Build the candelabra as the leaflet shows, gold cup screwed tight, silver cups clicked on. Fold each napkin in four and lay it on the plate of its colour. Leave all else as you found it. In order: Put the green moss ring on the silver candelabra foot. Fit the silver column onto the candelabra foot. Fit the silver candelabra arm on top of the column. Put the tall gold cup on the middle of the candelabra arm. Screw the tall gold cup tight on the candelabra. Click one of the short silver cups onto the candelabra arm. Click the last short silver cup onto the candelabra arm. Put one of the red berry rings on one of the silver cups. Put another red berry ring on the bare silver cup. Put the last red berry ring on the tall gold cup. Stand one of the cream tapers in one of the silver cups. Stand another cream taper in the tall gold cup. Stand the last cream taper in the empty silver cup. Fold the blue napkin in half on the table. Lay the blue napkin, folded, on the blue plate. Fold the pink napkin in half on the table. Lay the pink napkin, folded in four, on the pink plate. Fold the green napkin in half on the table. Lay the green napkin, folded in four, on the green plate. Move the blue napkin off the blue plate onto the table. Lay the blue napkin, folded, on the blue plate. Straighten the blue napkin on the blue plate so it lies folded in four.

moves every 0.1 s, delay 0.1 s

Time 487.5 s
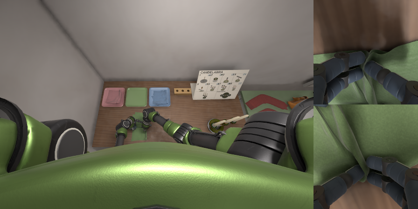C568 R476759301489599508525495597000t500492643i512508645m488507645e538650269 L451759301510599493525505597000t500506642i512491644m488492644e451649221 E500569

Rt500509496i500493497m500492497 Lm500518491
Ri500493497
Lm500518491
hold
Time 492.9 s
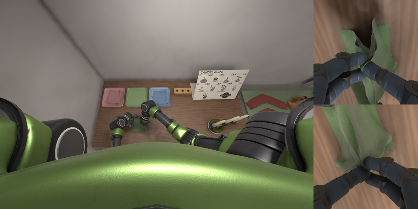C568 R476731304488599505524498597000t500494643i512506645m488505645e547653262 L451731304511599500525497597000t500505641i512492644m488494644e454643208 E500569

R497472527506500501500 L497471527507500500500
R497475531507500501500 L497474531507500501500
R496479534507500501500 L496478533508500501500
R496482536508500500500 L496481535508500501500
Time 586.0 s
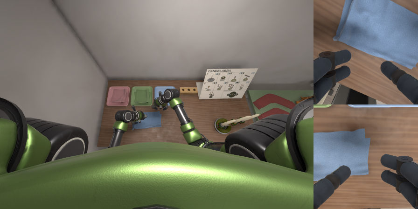C568 R505713328503600498599497513038t500472645i512527646m488527647e556654253 L470713303495600504592503540038t500528646i512473646m488473647e437645211 E500569

R466486495493487498500 L548486489505505502500
R471488495493489498500 L543487490505504502500
R479490496495491498500 L534490492504503501500
R486493497496494499500 L524493494503502501500
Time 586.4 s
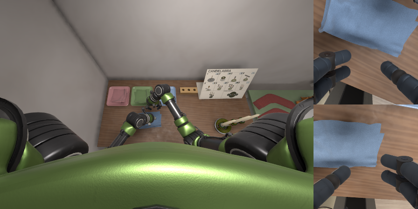C568 R494709326507599491596496528038t500472645i512527646m488527647e551653262 L485709300492599509594504535038t500528646i512473646m488473647e424645218 E500569

R492496497 L514496496
hold
hold
hold
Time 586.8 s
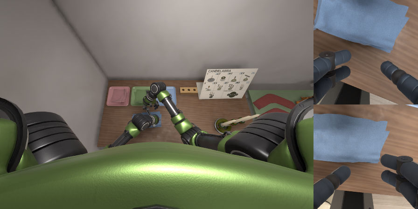C568 R490707326509599488594496533038t500472645i512527646m488527647e549652265 L491707299491599512594505533038t500528646i512473646m488473647e421646223 E500569

hold
B500504500
B500516500
B500529500
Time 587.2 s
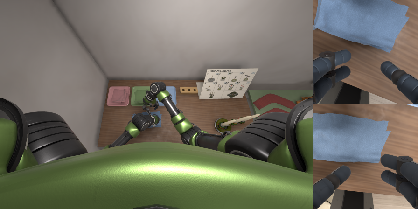C568 R489707326508599488594496533038t500472645i512527646m488527647e548652265 L491707299491599512594505533038t500528646i512473646m488473647e421646223 E500569

B500536500
B500534500
B500524500
hold
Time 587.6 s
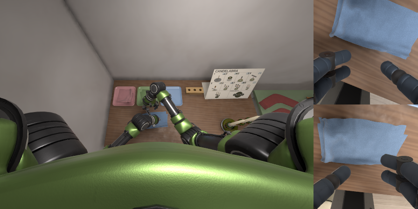C568 R491707326509599488594495533038t500472645i512527646m488527647e552652266 L492707299492599512594504533038t500528646i512473646m488473647e425646222 E500569

hold
hold
hold
hold
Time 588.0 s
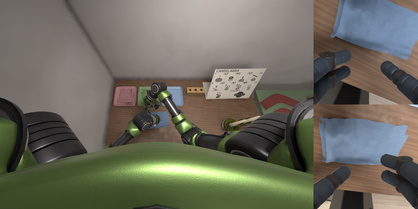C568 R490707325508599488594496533038t500472645i512527646m488527647e547652265 L491707299491599512594505533038t500528646i512473646m488473647e420646224 E500569

hold
hold
hold
hold
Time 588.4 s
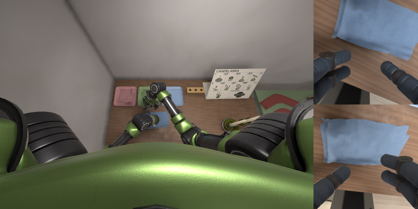C568 R491707326509599488594496533038t500472645i512527646m488527647e550652265 L492707299491599512594504533038t500528646i512473646m488473647e423646223 E500569

hold
hold
hold
hold
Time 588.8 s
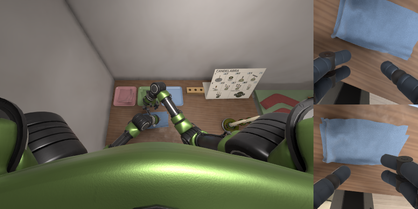C568 R490707326508599488594496533038t500472645i512527646m488527647e548652265 L491707299491599512594505533038t500528646i512473646m488473647e421646223 E500569

hold
R500502499 L500502499
R501508499e500508500 L501508499e500508500
R501516499e500517500 L501516499e500517500
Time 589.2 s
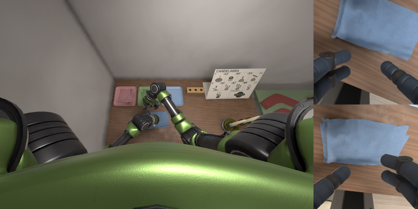C568 R490707326508599488594496533038t500472645i512527646m488527647e549652265 L492707299491599512594504533038t500528646i512473646m488473647e422646223 E500569

R501524499e500525500 L501524499e500525500
R501530499e500528500 L501530499e500528500
R500533499e500528500 L500533499e500528500
R500532499e500528500 L500532499e500528500
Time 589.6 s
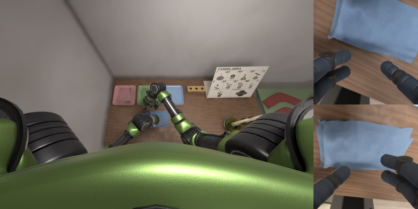C568 R490708326508599488594496533038t500472645i512527646m488527647e548651265 L491708299491599512594504533038t500528646i512473646m488473647e421645223 E500569

R500529499e500528500 L500529499e500528500
R501527499e500528500 L501527499e500528500
R501526499e500528500 L501526499e500528500
R501527499e500528500 L501527499e500528500
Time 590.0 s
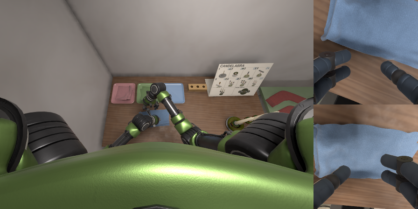C568 R490709326508599488594496533038t500472645i512527646m488527647e549651265 L491709299491599512594504533038t500528646i512473646m488473647e422645223 E500569

R500527499e500528500 L500527499e500528500
R500527499e500528500 L500527499e500528500
R500527499e500528500 L500527499e500528500
R500525499e500528500 L500525499e500528500
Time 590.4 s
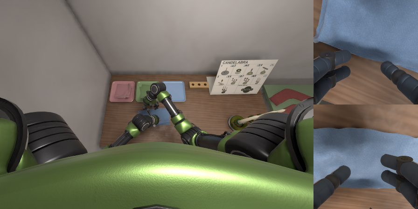C568 R490709326508599488594496533038t500472645i512527646m488527647e549651265 L491709299491599512594504533038t500528646i512473646m488473647e421645223 E500569

R501519499e500526500 L501519499e500526500
R501511499e500518500 L501511500e500517500
hold
L500502499
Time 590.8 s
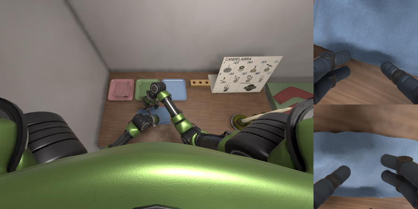C568 R490707326508599488594496533038t500472645i512527646m488527647e549652265 L492707299491599512594504533038t500528646i512473646m488473647e421646223 E500569

hold
hold
hold
R500501499 L500501499
R500504499 L501503500
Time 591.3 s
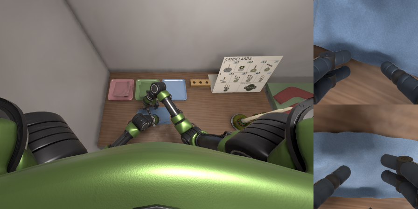C568 R490707326508599488594496533038t500472645i512527646m488527647e549652265 L491707299491599512594504533038t500528646i512473646m488473647e421646223 E500569

R500507498 L501507500
R500511497 L501511501
R501515497 L500515501
R501518496 L500518501
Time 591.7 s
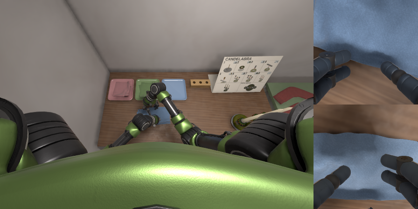C568 R490709325508599488594496533038t500472645i512527646m488527647e549652265 L491709299491599512594505533038t500528646i512473646m488473647e422646223 E500569

R501519497 L500519501
R500519496 L501519501500501500500
R500518498 L501518501
R500516498 L501516500
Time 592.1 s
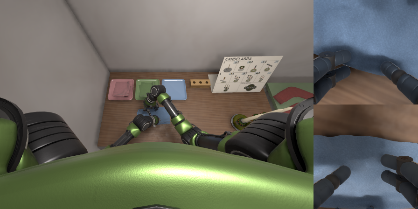C568 R490715325508599488594496533038t500472645i512527646m488527647e549652265 L491715299491599512594505533038t500528646i512473646m488473647e423647224 E500569

R500512499 L501512499
R500508499 L500508499
L500506499
R501502499
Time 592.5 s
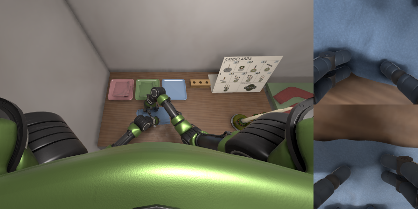C568 R490719324508599488594496533038t500472645i512527646m488527647e549652265 L492719300491599512594505532038t500528646i512473646m488473646e424647224 E500569

Lt500501500
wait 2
Ri500499500m500499500 Lt500501500i500501500
Rt500504500i500495500m500495500 Lt500496500i500505500m500504500
R501502499
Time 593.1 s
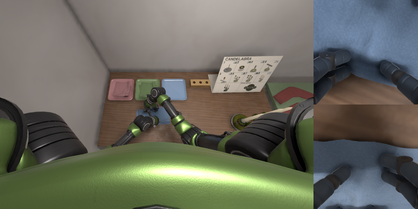C568 R490720324508599488594496533038t500472645i512527646m488527647e549652265 L492720300492599512595504532037t500527645i512473646m488473646e424647224 E500569

Ri500495500m500495500 L500502499i500505500m500504500
Rt500504500i500495500m500495500 Lt500496500i500505500m500504500
Rt500504500i500495500m500495500 Lt500496500i500505500m500504500
Ri500495500m500495500 Li500505500m500504500
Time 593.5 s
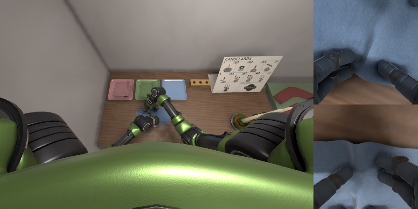C568 R490720324508599488594496533029t500476645i512522646m488521647e549652265 L492720300492599512594504532030t500524645i512479646m488477646e424647225 E500569

Rt500504501i500495500m500495500 Lt500496500i500505500m500504500
Ri500495500m500495500 Lt500496500i500505500m500504500
Rt500504501i500495500m500495500 Li500505500m500504500
Rt500505500i500495500m500495500 Lt500496500i500505500m500504500
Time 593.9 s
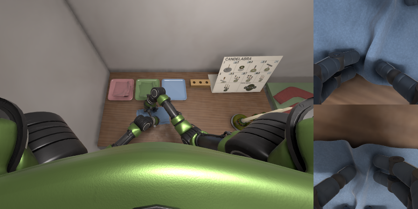C568 R490720324508599488594496533019t500480645i512517647m488516647e549652265 L492720300492599512594504532021t500521645i512484647m488481646e424647225 E500569

Rt500505500i500495500m500495500 Lt500496500i500505500
Rt500505500i500495500m500495500 Li500505500m500504500
Rt500505500i500495500m500495500 Lt500496501i500505500
Rt500505500i500495500m500494500 Lt500496501i500505500m500503501
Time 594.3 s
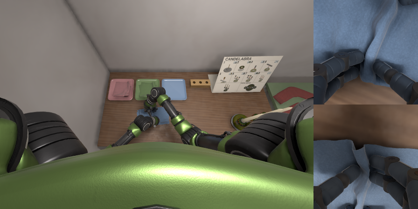C568 R490720324508599488594496533010t500485645i512513647m488511647e549652265 L492720300492599512594504532014t500518645i512489647m488484646e424647225 E500569

Rt500505500i500495500m500494500 Lt500496500i500505500m500503501
Rt500505500i500495500m500494500 Lt500494500i500505500m500504501
Rt500505500i500495500m500494499 Lt500494500i500505500m500505500
Rt500506500i500494500m500495499 Lt500495500i500505500m500505500
